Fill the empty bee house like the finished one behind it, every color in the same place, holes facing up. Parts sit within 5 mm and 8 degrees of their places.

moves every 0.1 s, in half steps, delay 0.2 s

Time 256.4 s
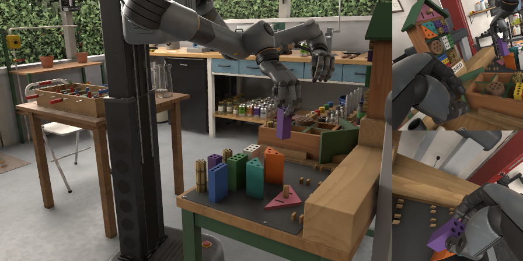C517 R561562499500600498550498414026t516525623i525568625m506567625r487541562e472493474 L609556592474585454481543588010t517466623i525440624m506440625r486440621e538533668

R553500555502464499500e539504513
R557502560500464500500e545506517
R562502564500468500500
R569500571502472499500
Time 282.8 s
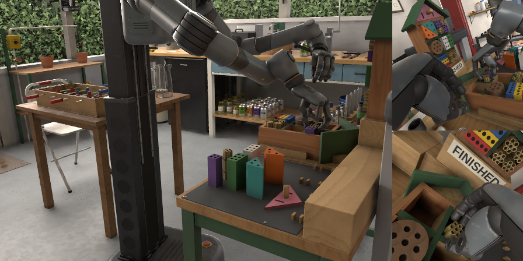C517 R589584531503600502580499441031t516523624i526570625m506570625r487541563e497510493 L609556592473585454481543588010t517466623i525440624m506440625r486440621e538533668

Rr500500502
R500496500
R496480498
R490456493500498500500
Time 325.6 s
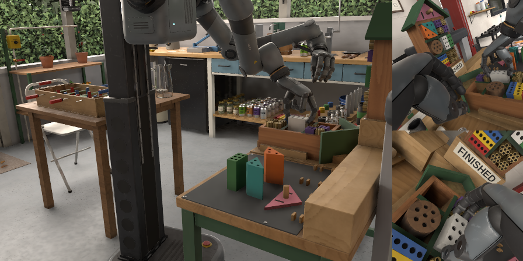C517 R579580540501600499581499442055t517510624i527582625m506581625r487541562e514476499 L609556592473585454481543588010t517466623i525440624m506440625r486440621e538534668

hold
Rt500502500i500499500m500499500
Rt499500500i500499500m500499500
Rt500499500i500501500m500501500
Rt500498500i500502500m500502500
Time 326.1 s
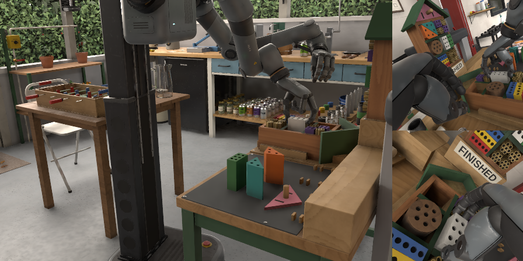C517 R579580540501600499581499442056t516510624i527582625m506582625r487541562e514476499 L609556592473585454481543588010t517466623i525440624m506440625r486440621e538534668

Rt500498500i500503500m500503500
Rt500496500i500504500m500505500r500500501
Rt500498500r500499503
Ri500502500r500499504
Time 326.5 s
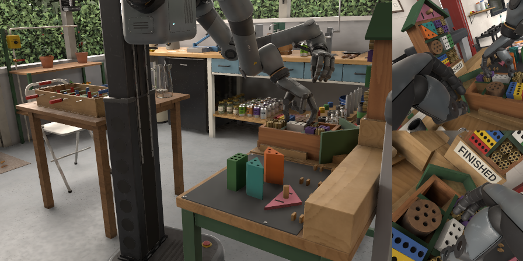C517 R579580540501600499581499442062t516507624i527585625m506585625r487541562e514476499 L609556592473585454481543588010t517466623i525440624m506440625r486440621e538534668

hold
R500498500r500500502
R492486493
R481468481500498500500r500500501
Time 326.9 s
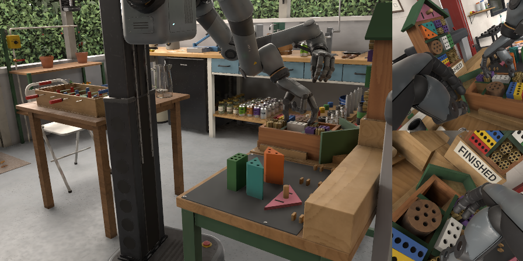C517 R579580540501600499581499442065t516506624i527587625m506587625r487540566e514476499 L609556592473585454481543588010t517466623i525440624m506440625r486440621e538534668

R468466464500490500500
R450482445500478500500e445466446
R442496438500468500500e428478436
R445500441500464500500e414498434
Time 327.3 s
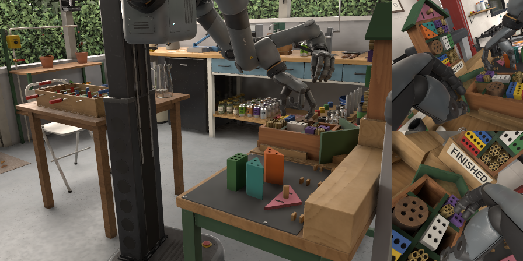C517 R573574532502600499586498449065t516506624i527587625m506587625r487540567e507470490 L609556592473584453481543588010t517466623i525440624m506440625r486440621e538534668

R451502449501464502500e412506441
R454502454501464502500e416504453
R461500457502464499500e421502464
R462502458502466499500e423502470 L500500503
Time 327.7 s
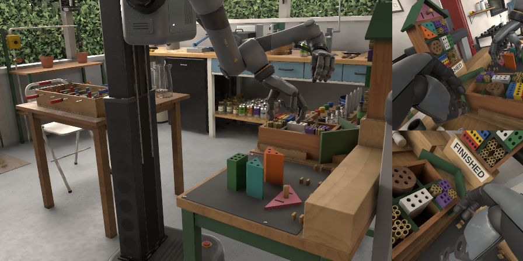C517 R562574520501600499597498474065t516506624i527587625m506587625r487540567e488469477 L609556592473585454481543588010t517466623i525440624m506440625r486440621e538534668

R465500459500466500500e428500476
R465500459500464500500
R463500460500464500500 L500500500
R462502461501466502500
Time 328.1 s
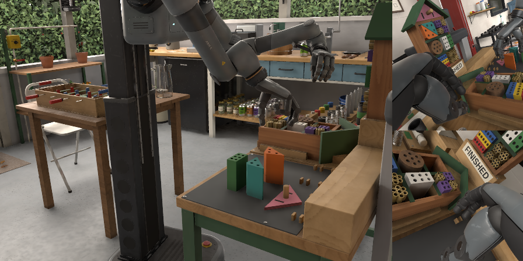C517 R553574510502600499600498505065t516506624i527587625m506587625r487540567e473469472 L609556592473584454481543588010t517466623i525440624m506440625r486440621e538534668

R463502460501466502500
R466500460500466500500
R463500460500464500500
R462500458501464502500
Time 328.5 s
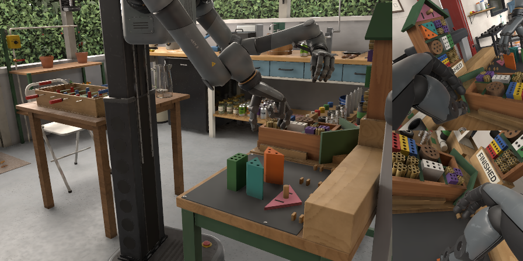C517 R546575503502600500596499527065t516506624i527587625m506587625r487540567e462468470 L609556592473584454481543588010t517466623i525440624m506440625r486440621e538534668

R461502457501466502500 L499500498
R461502457500466500500e463512500
R458500456500464500500e468508501 L500500500
R455502452501464502500
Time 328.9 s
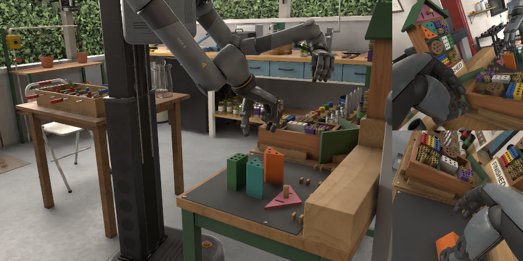C517 R537575493501600500585499552065t516506624i527587625m506587625r487540567e453469470 L609556592473584454481543588010t517466623i525440624m506440625r486440621e538534668

R454502447501466502500
R446508440501466502500
R451520447500472500500
R468538466500484500500
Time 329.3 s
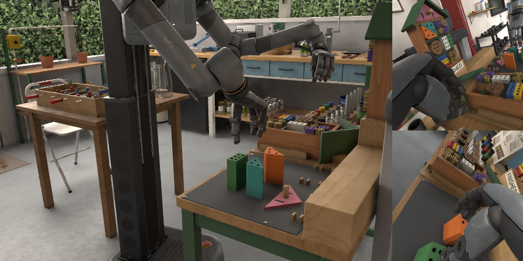C517 R527576481501600500568499573065t516506624i527587625m506587625r487540567e449469470 L609556592473585454481543588010t517466623i525440624m506440625r486440621e538534668

R485536486
R496518495
hold
hold
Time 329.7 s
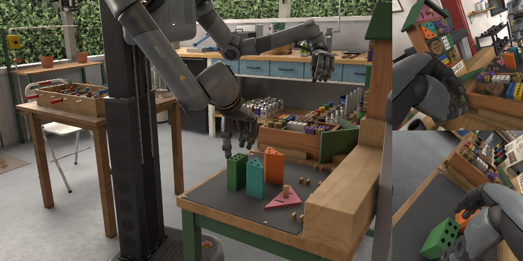C517 R522582476501600500563499578065t516506624i527587625m506587625r487540567e450473470 L609556592473585454481543588010t517466623i525440624m506440625r486440621e538534668

hold
hold
Re490512500
R501500502e480524500
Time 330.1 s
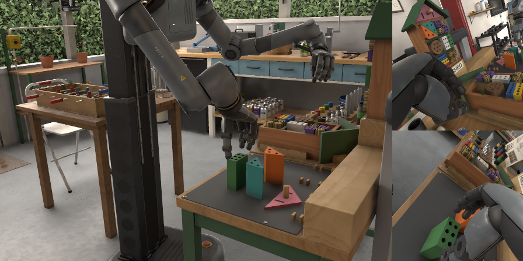C517 R522582476501600500563499578065t516506624i527587625m506587625r487540567e450473470 L609556592473585454481543588010t517466623i525440624m506440625r486440621e538534668

Re478528501
Re480528503 Le498502501
Re480528503 Le502502499
Re482528503
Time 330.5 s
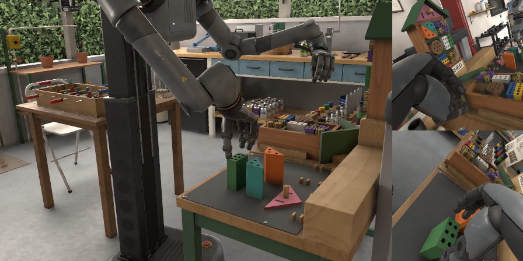C517 R522582477500600500563500578065t516506624i527587625m506587625r487540567e445478470 L609556592473585454481543588010t517466623i525440624m506440625r486440621e538534668

Re479530505
Re478532507
Re480530507
Re483532507
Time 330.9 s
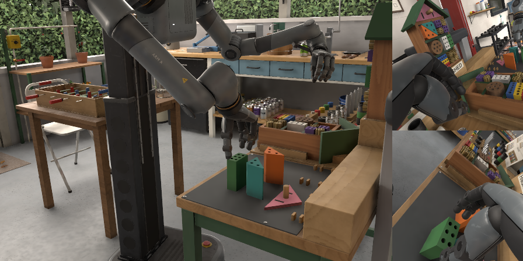C517 R522582477500600500563500578065t516506624i527587625m506587625r487540567e440485471 L609556592473585454481543588010t517466623i525440624m506440625r486440621e538534668

Re478538511
Re479544513
Re481542514
Re485546516
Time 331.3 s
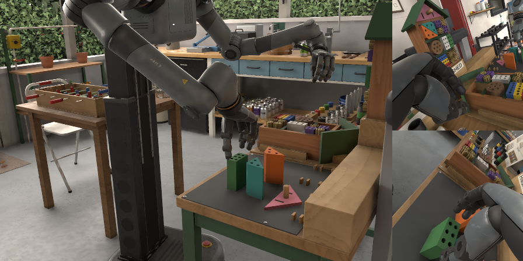C517 R522582477500600500563500578065t516506624i527587625m506587625r487540567e436493473 L609556592473585454481543588010t517466623i525440624m506440625r486440621e538534668

R502500499500498500500e484550519
Re487554522
Re487556527
R500498500e490558530
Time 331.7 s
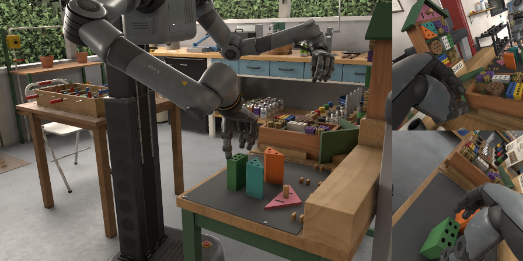C517 R522582476501600500562499578065t516506624i527587625m506587625r487540567e433504477 L609556592473585454481543588010t517466623i525440624m506440625r486440621e538534668

Re494558532
Re499560536
Re502556536
hold
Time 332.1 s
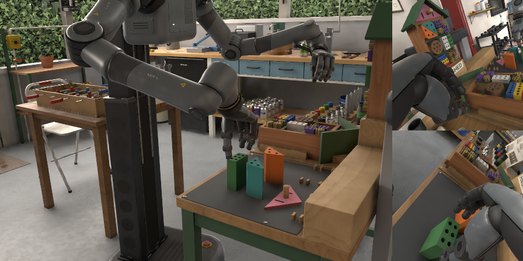C517 R522582476501600500562499578065t516506624i527587625m506587625r487540567e431517485 L609556592473585454481543588010t517466623i525440624m506440625r486440621e538534668

hold
hold
hold
R501514502
R501528502
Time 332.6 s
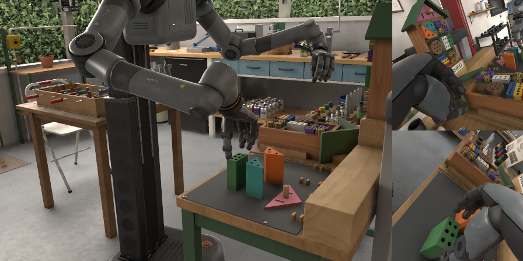C517 R522582476500600500562500578065t516506624i527587625m506587625r487540567e431520487 L609556592473585454481543588010t517466623i525440624m506440625r486440621e538534668

R501532502
R500526500
R498514501
hold
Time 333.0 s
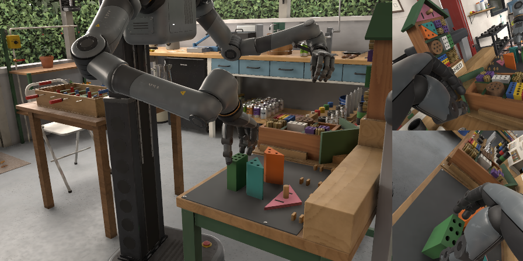C517 R522588477500600500562499578065t516506624i527587625m506587625r487540567e433522488 L609556592473585454481543588010t517466623i525440624m506440625r486440621e538534668

hold
hold
Rt501502500i500498500m500497500
Rt501504500i500496500m500495500
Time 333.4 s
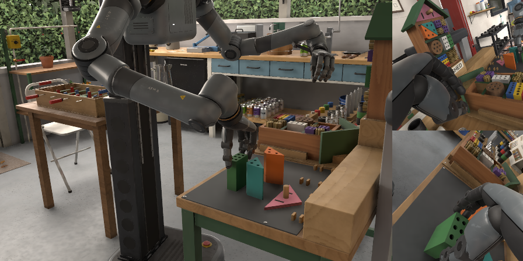C517 R522589477500600500562500578064t516506624i527587625m506587625r487540567e433522488 L609556592473585454481543588010t517466623i525440624m506440625r486440621e538534668

Rt500504500i500496500m500495500
Rt500504500i500496500m500495500
Rt500504500i500495500m500494500
Rt500499500m500499500
Rt500502500i500500499m500499499
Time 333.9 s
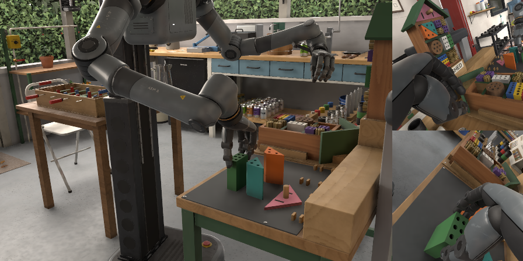C517 R522589477500600500562500578056t517510624i527582625m506582625r487540567e433522488 L609556592473585454481543588010t517466623i525440624m506440625r486440621e538534668

Rt500505500m500498499r500500498
Rr500500497
Ri500498501r500500497
R500496500r500500497
R500480500r500501498
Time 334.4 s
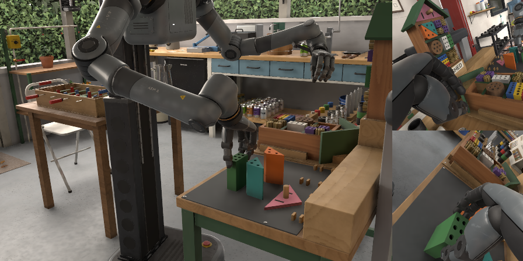C517 R522589477500600500562500578056t517510624i527582624m506581625r487540564e433522488 L609556592473585454481543588010t517466623i525440624m506440625r486440621e538534668

R500458500500502500500e490490497
R500432500500510500500
R502414503501516502500
R513418515501524502500
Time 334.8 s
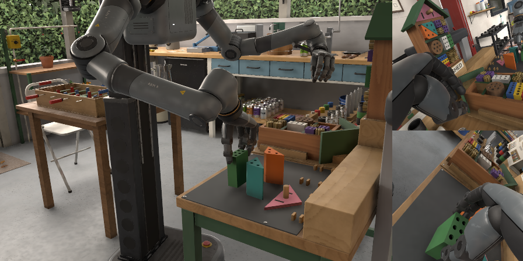C517 R522582477500600500564500577055t517510624i527581625m506581625r487541562e430520487 L609556592473585454481543588010t517466623i525440624m506440625r486440621e538534668

R526436528501532502500
R536458538501536502500
R541472542501536502500
R541484542501534502500e506506501 L501500502
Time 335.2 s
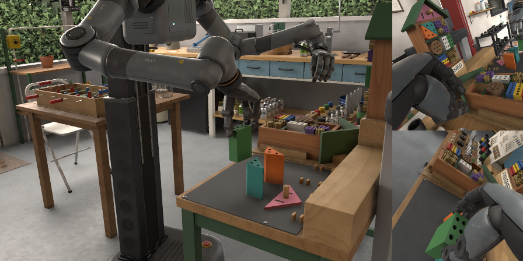C517 R527566482499600501580500560055t517510624i527581625m506581625r487541562e427515485 L609556592473585454481543588010t517466623i525440624m506440625r486440621e538534668

R540490540500534500500 L500500500
R538494539500536500500
R536494538501536502500
R536496538501536502500
